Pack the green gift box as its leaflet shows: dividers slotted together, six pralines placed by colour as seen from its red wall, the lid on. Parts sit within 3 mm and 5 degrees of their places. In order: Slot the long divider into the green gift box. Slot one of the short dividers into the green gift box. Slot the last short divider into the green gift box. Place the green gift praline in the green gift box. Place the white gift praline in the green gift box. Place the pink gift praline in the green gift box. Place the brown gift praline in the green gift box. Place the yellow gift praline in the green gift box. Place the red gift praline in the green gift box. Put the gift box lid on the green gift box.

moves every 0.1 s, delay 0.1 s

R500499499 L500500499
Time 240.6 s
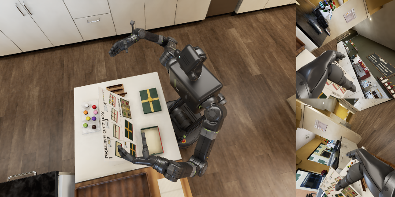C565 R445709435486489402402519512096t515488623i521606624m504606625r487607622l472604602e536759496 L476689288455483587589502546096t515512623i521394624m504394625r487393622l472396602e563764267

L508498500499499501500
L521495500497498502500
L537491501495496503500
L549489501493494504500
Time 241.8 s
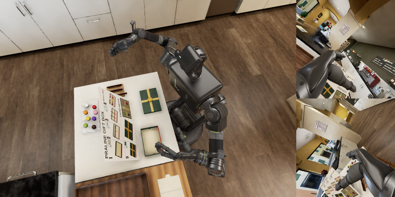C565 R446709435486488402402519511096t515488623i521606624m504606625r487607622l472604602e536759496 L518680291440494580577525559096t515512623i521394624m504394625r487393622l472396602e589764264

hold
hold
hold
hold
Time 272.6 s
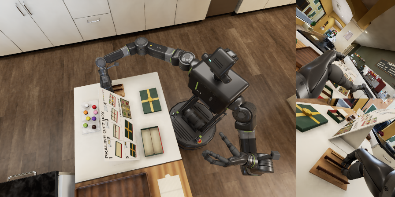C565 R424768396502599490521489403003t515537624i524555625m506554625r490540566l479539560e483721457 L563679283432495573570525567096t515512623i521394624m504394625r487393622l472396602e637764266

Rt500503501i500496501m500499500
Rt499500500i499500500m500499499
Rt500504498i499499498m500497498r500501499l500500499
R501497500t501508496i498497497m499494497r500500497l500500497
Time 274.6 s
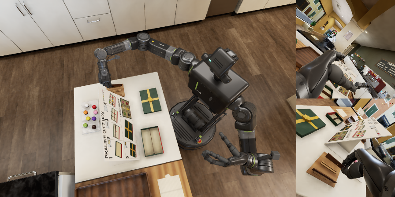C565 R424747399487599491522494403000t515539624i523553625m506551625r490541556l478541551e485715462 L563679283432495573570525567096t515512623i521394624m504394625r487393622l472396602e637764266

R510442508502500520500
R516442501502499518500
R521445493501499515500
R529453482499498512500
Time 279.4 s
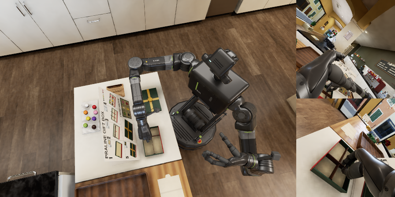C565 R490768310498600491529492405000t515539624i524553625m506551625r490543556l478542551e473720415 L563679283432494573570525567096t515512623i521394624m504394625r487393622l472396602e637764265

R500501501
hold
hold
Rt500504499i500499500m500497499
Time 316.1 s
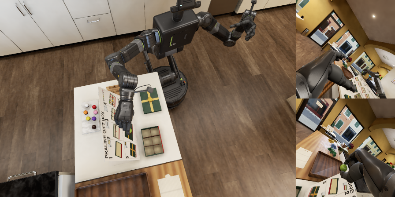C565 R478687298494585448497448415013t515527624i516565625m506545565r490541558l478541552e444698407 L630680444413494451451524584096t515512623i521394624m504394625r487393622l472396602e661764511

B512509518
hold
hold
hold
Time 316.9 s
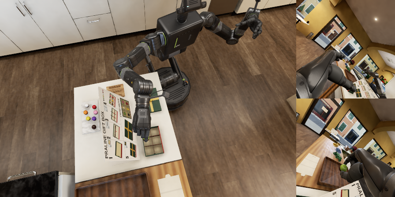C565 R492687293497585448500448414013t515527624i516565625m506545565r490541558l478541552e457699397 L637679446416495447447525581096t515512623i521394624m504394625r487393622l472396602e668764516

hold
hold
hold
hold
R497503500499504498500
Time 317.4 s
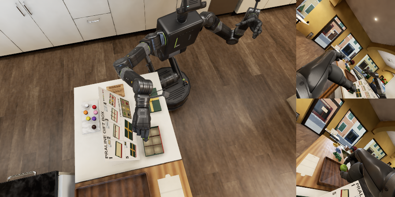C565 R491687293497585448500448415013t515527624i516565625m506545565r490541558l478541552e457699397 L637679446416495447447525581096t515512623i521394624m504394625r487393622l472396602e668764516

R493511499498507496500
R490530497497511494500
R491547496498513493500
R493559495499513492500
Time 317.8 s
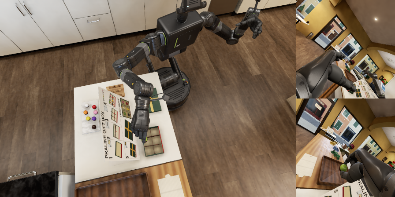C565 R489694292496584446489446416013t515527624i516565625m506545565r490541558l478541552e456701398 L637679446416495447447525581096t515512623i521394624m504394625r487393622l472396602e668764516

R496561495500513492500
R500562496504512493500e499514499
R505561497507512493500
R508558497511512493500
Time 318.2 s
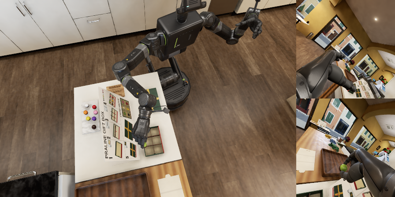C565 R488718290496586449470450419013t515527624i516565625m506545565r490541558l478541552e453709398 L637679446416495447447525581096t515512623i521394624m504394625r487393622l472396602e668764516

R510558498514513494500
R510555498517513495500t502507499i500494499r500501499
R509552499518512496500
R507547499518511497500e533504482
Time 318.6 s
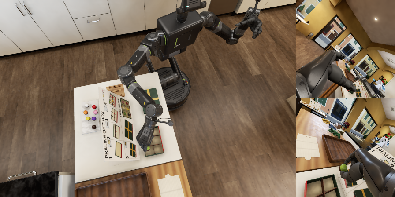C565 R491740289495594467453469417013t516527624i515565625m506545565r490542558l478541552e460713393 L637679446416495446447525581096t515512623i521394624m504394625r487393622l472396602e668764516

R505545499518511498500
R504537499516509499500
R502528500512507500500
R501514500506504500500
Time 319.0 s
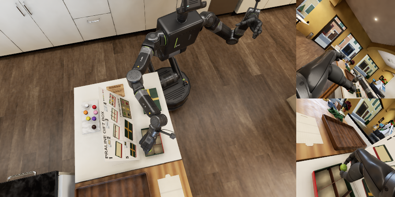C565 R493757289495599489442488420013t516527624i515565626m506545565r490542557l478541552e473715387 L637679446416495446447525581096t515512623i521394624m504394625r487393622l472396602e667764516

R500505501
hold
hold
Rt499506498
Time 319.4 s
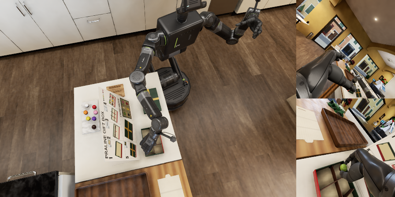C565 R493760290495600493440491421013t516527624i515565626m506545565r490542557l478541552e477716385 L637679446416495447447525581096t515512623i521394624m504394625r487393622l472396602e667764516

hold
hold
R499498500
hold
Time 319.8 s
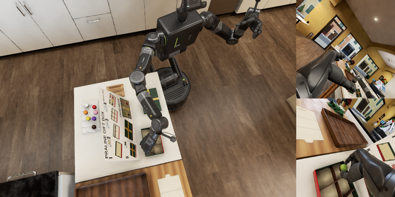C565 R493760290495600493440491421013t515527624i515565626m506545565r490542557l478541552e477716385 L637679446416495447447525581096t515512623i521394624m504394625r487393622l472396602e667764516

hold
hold
R500506502501500500500
R501514503
R501519503
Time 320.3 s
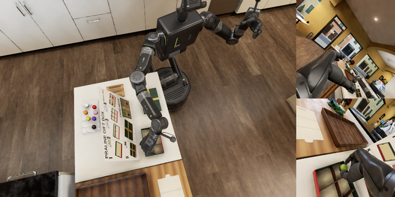C565 R493761290495600494440492421013t515527624i515565626m506545565r490542557l478541552e478716385 L637679446416495447447525581096t515512623i521394624m504394625r487393622l472396602e667764516

R500517502
R500513501
R500510501
R500505501
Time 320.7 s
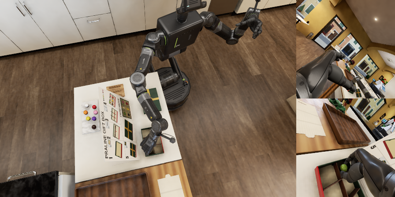C565 R493768290495600494440492421013t515527624i515565626m506545565r490542557l478541552e477720385 L637679446416495447447525581096t515512623i521394624m504394625r487393622l472396602e667764516

hold
hold
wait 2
R500500501
hold
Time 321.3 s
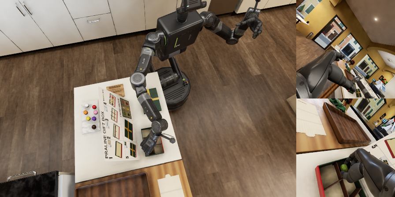C565 R493769290495600494440492421013t515527624i515565626m506545565r490542557l478541552e478720385 L637679446416495447447525581096t515512623i521394624m504394625r487393622l472396602e667764516

hold
R500499502t501503500i501496499
R500498502t500499500i500499500
R500497501i500501500
Rt500498500i500502500
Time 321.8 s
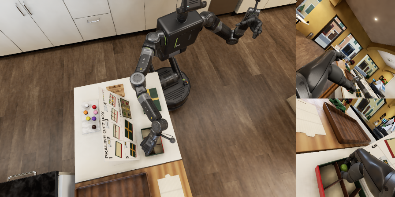C565 R493769290495600494440492421014t514527624i515566626m506545565r490542557l478541552e477720385 L637679446416495447447525581096t515512623i521394624m504394625r487393622l472396602e667764516

R500496501t500498500i500503500
R500495501
R500494501
R500492501i500502500m500499503r500500502l500500502
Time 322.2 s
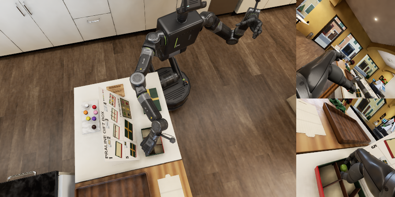C565 R493768290495600494440492421017t514525624i515569626m506545565r490542557l478541552e477720385 L637679446416495447447525581096t515512623i521394624m504394625r487393622l472396602e667764516

R500486501i500501500m500499505
R500479501499499500500m500499507r500498506l501498505
R501472503497495500500m500500506l501499504e487488505
R502469505494490501500t501500501r500500504l500500503e476488509
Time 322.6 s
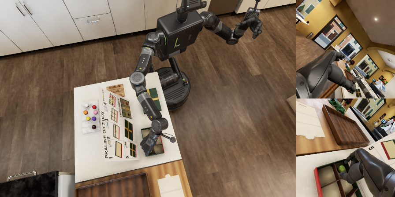C565 R493764290495600493440492421018t514524624i515570626m506543569r490542560l478540555e477718385 L637679446416495447447525581096t515512623i521394624m504394625r487393622l472396602e667764516

R504467509491486501500m500500502r500500502l500500502
R507467511489483502500r500500502l500500502
R508466512488482502500m500500501
R509467513488481503500r500500502
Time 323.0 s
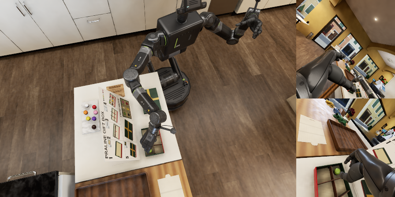C565 R495752292495598482454482413018t515524625i515570626m506543573r490541565l478539558e466715390 L637679446416495447447525581096t515512623i521394624m504394625r487393622l472396602e668764516

R510467514489481504500
R510467514489482504500
R511466514490482505500
R511465515490481505500
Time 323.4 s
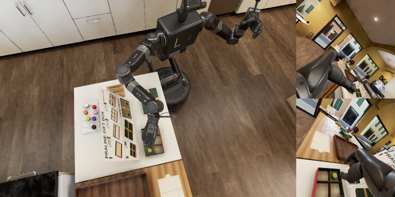C565 R499740296497594467477467409018t515524625i515570626m507543574r490541566l478540559e456714396 L637679446416495447447525581096t515512623i521394624m504394625r487393622l472396602e668764516

R512464515491481506500e483493514
R511464515492481507500
R512464515493481508500
R513464515494480508500
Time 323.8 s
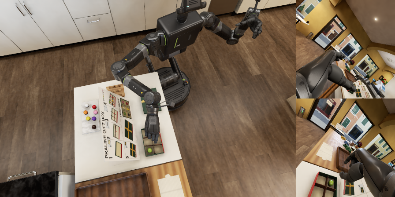C565 R503726301499589455503455411018t515524625i515570626m507543574r490541566l478540559e449712401 L637679446416495447447525581096t515512623i521394624m504394625r487393622l472396602e668764516

R514463515495480508500
R514462516496480509500
R515461516498480509500
R515462516499481509500
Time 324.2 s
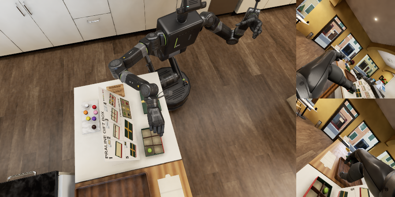C565 R508713306502586449531451419018t515524625i515570626m507543574r490541566l478540559e447710403 L637679446416495447447525581096t515512623i521394624m504394625r487393622l472396602e668764516

R516462515500481510500
R517462515500480510500
R518462515500480510500e513483493
R519464515499480509500e514481493
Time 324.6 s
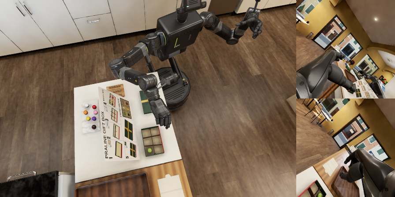C565 R514699312504586449556455430018t515524625i515570626m507543574r490541566l478540559e449705402 L637679446416495447447525581096t515512623i521394624m504394625r487393622l472396602e668764516

R519470512499483508500
R516479508499487506500t500499500
R511488504500492503500
hold
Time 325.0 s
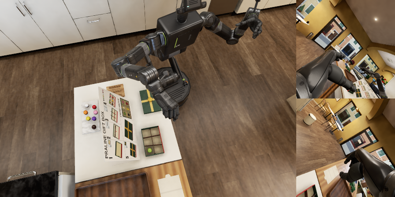C565 R521688316507586449575462445018t515524625i515570626m507543574r490541566l478540559e455699399 L637679446416495447447525581096t515512623i521394624m504394625r487393622l472396602e668764516

hold
hold
hold
B499500499
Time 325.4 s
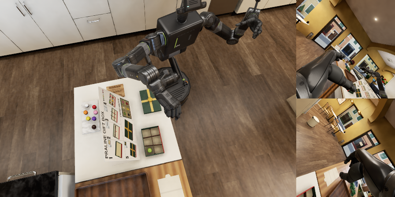C565 R522687317508586449577462448019t515523625i515570626m507543574r490541566l478540559e456698398 L637679446416495447447525581096t515512623i521394624m504394625r487393622l472396602e668764516

B492497492
B479491478
R496497504 B464485463
B453481453
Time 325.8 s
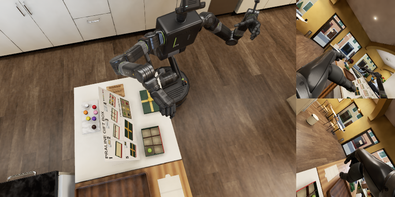C565 R512687321505586449575463444019t515523625i515570626m507543574r490541566l478540559e450698403 L632680446414494450450524583096t515512623i521394624m504394625r487393622l472396602e665764515

B448479448
B448479448
B455482454
R505501498500500501500 B468487466
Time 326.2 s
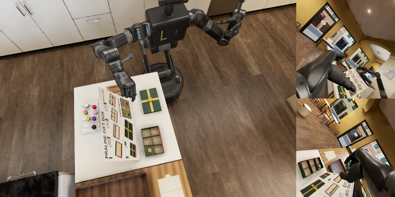C565 R467686345498586448565462435019t515523625i515570626m507543574r490541566l478540559e421698433 L603679451407495463463525589096t515512623i521394624m504394625r487393622l472396602e650764512

B482493481
B495494494
B501486499
B502472498
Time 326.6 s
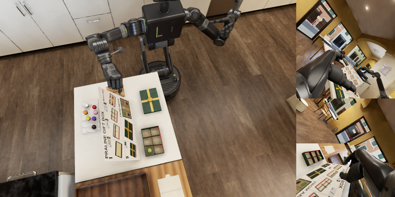C565 R455686353495586448563462432019t515523625i515570626m507543574r490541566l478540559e409698447 L596679452406494468467525591096t515512623i521394624m504394625r487393622l472396602e642764512

B501458497
R489499502 B500447496
B500441496
B500442496
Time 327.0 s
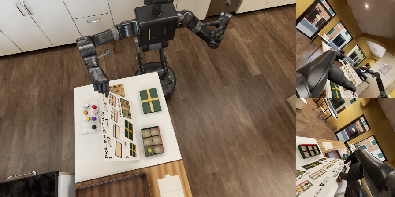C565 R435687348495586449562463431019t515523625i515570626m507543574r490541566l478540559e393699444 L577679446405495469468525591096t515512623i521394624m504394625r487393622l472396602e628764506

B500446496
B500454496
B501466497
B501480499
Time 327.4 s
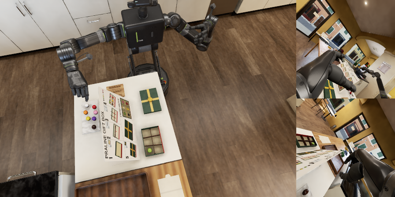C565 R412687344494586449561463430019t515523625i515570626m507543574r490541566l478540559e371698440 L555679440405495470469525592096t515512623i521394624m504394625r487393622l472396602e606764500

hold
hold
hold
hold
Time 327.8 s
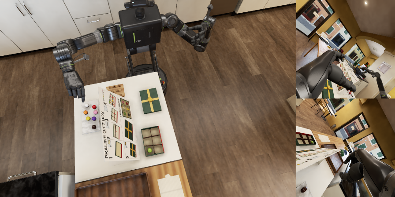C565 R410686343494586449561463430019t515523625i515570626m507543574r490541566l478540559e366698438 L554679439405494470469525592096t515512623i521394624m504394625r487393622l472396602e600765499

hold
hold
hold
hold
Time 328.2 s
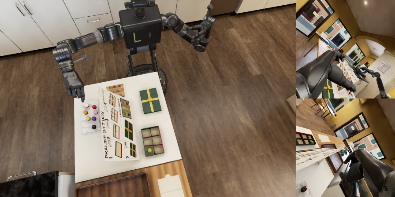C565 R409687343494586449561463430019t515523625i515570626m507543574r490541566l478540559e366698439 L553679439405495470469525592096t515512623i521394624m504394625r487393622l472396602e601764498

hold
hold
hold
R499506497500496502500t500499500i500501500
R499515493500492505500t500497500i500503500
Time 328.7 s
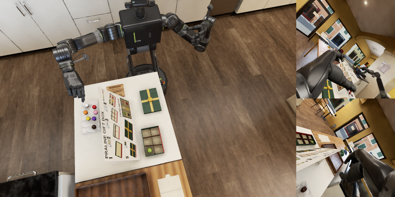C565 R409686343494586449561463430019t515523625i515570626m507543574r490541566l478540559e366698439 L553679439405495470469525592096t515512623i521394624m504394625r487393622l472396602e601764498

R496533493501487508500
R493547496501485510500
R486556503502484512500
R483556509502483512500
